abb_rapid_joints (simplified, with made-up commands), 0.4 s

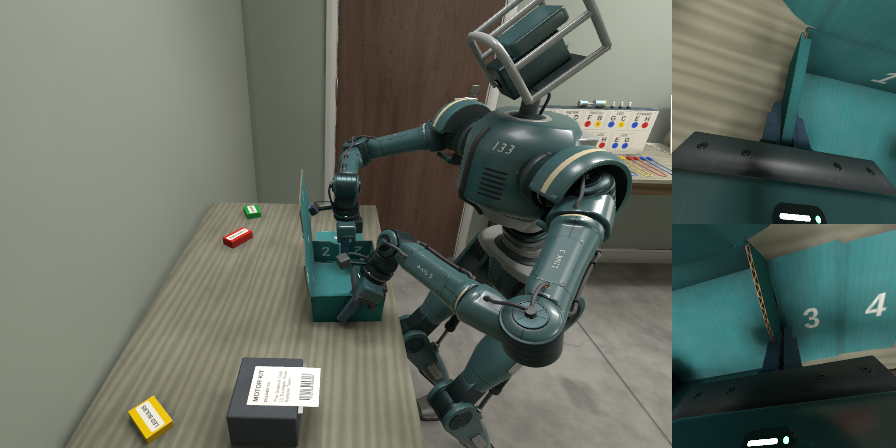R joints 66 35 -77 108 71 -94 83, 409 -116 28, -1 1 -100, -22 -97 0, 2. L joints 63 39 -83 114 41 -77 64, 476 104 22, 48 -9 -87, -22 -97 -2, 10. Torso joints 350. Base. Camera 682 750 635, -24 -84 -49, -97 26 2
T_ROB_R: MoveAbsJ [65.7,35.2,-77.5,108.1,71.5,-94.1,83.0], v10, fine, tool0;
T_ROB_R: g_MoveTo 2.5;
T_ROB_L: MoveAbsJ [63.2,38.7,-82.6,114.2,40.8,-76.9,64.3], v10, fine, tool0;
T_ROB_L: g_MoveTo 9.5;
Set_torso [349.6];
Set_base [0.0,0.0,0.0];

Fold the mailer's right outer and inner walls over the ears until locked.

T_ROB_R: MoveAbsJ [65.9,35.3,-77.2,108.1,71.8,-94.4,82.8], v10, fine, tool0;
T_ROB_R: g_MoveTo 0.0;
T_ROB_L: MoveAbsJ [61.8,38.7,-84.0,113.8,37.5,-75.5,65.2], v30, fine, tool0;
T_ROB_L: g_MoveTo 8.3;
Set_torso [348.7];
